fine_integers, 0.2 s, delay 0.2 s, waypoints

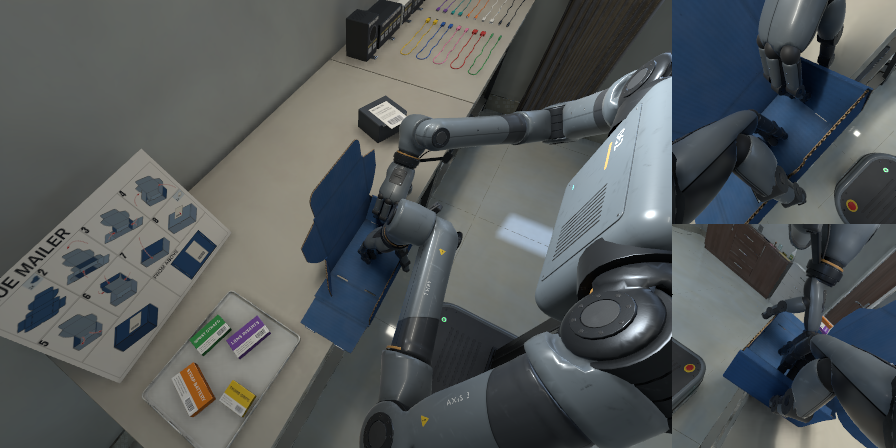R 420 -75 848, 0 9 -100, -1 100 9, 32, tips 16 23 123, 26 71 125, 6 71 125, -15 71 121. L 370 45 836, -35 6 -93, -92 18 36, 75, tips 17 -3 125, 28 -94 127, 6 -95 125, -17 -95 121. Base. Camera 271 417 1565, 31 -45 -84, -85 -52 -4
42023,-7470,84839,-207,31374,1471,3198,1640,2277,12337,2572,7106,12453,560,7144,12540,-1470,7072,12110,36957,4491,83603,18257,-22243,-4037,7542,1693,-276,12454,2786,-9430,12688,560,-9506,12480,-1687,-9469,12125,0,0,0

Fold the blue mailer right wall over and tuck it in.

42179,-7701,82624,-213,31514,743,3052,1655,2304,12337,2550,6970,12452,560,6923,12536,-1426,6933,12103,36742,4716,82233,17960,-21976,-4757,7806,1705,-190,12431,2885,-9870,12587,560,-9543,12486,-1696,-9365,12127,-11,1,-13
